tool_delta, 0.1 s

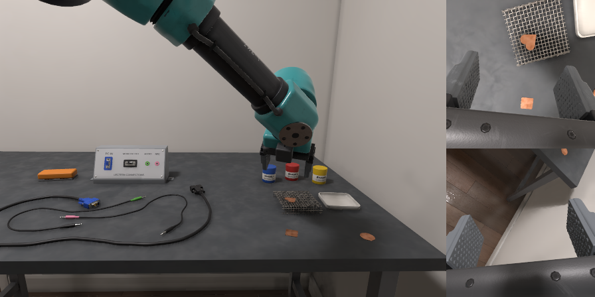R 219 90 120, -12 65 75, 63 -53 56, 94. L 149 184 587, 14 86 50, 93 6 -36, 84. Camera 310, 0 24 97, 100 -1 0

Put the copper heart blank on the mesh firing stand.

R500500500500500500500 L489496472501512500500
